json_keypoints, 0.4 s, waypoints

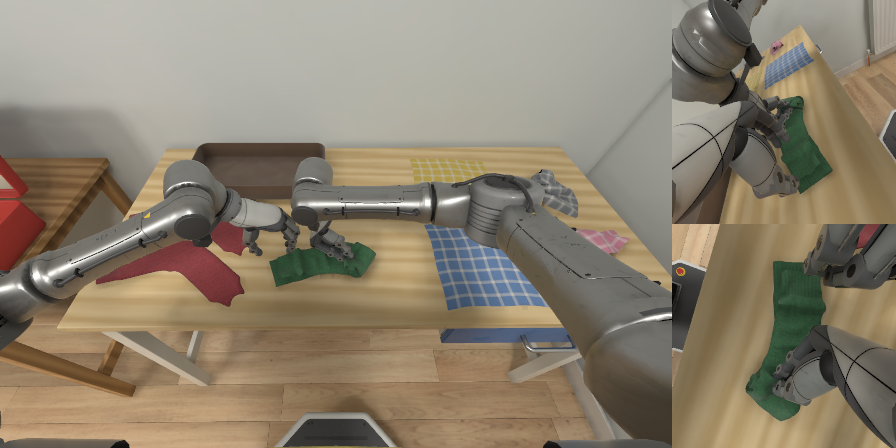R 534 -25 858, -23 -71 -66, 20 63 -75, 0, tips 17 39 135, 25 54 136, 6 55 136, -11 52 131. L 507 145 926, 0 1 -100, -29 96 1, 52, tips 13 -17 134, 25 -85 136, 7 -85 135, -12 -85 131. Base. Head 0 50. Camera 133 2 1467, 64 0 -77, 0 -100 0
{"right": {"points": [561.6, 60.8, 936.9, 531.6, -31.1, 865.2, 535.6, -18.6, 850.2], "thumb": [16.6, 39.3, 135.1], "index": [24.9, 54.2, 135.7], "middle": [5.9, 54.8, 135.6], "ring": [-11.5, 51.6, 131.0]}, "left": {"points": [507.5, 144.6, 1046.5, 496.9, 179.6, 926.7, 517.5, 110.9, 926.2], "thumb": [13.0, -16.8, 133.8], "index": [25.2, -84.8, 135.7], "middle": [6.7, -84.7, 135.5], "ring": [-11.7, -85.1, 131.0]}, "base": [0.0, 0.0, 0.000], "head": [0.002, 0.874]}

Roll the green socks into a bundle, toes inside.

{"right": {"points": [564.0, 72.6, 935.4, 537.5, -19.5, 862.5, 541.1, -6.6, 847.6], "thumb": [18.5, 57.1, 129.1], "index": [22.6, 44.6, 132.2], "middle": [5.7, 49.6, 133.0], "ring": [-11.5, 51.8, 130.9]}, "left": {"points": [507.6, 144.5, 1046.4, 496.9, 179.6, 926.7, 517.6, 110.9, 926.2], "thumb": [12.9, -16.1, 133.9], "index": [25.3, -84.0, 135.2], "middle": [6.1, -84.2, 135.0], "ring": [-11.7, -84.7, 131.7]}, "base": [-0.1, -0.1, -0.001]}
